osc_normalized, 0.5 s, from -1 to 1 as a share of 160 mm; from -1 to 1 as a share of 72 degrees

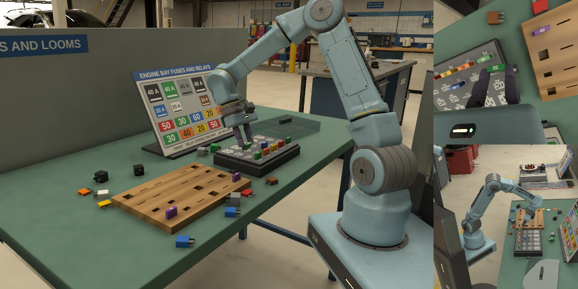R 333 -267 101, -23 38 -89, 85 53 0, 28. Base. Camera 576 676 429, -16 -93 -33, -99 17 0

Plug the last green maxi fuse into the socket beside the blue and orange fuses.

[-0.239, -0.331, -0.021, 0.266, 0.199, 0.109, 0.47, 0.000, 0.000, 0.000]
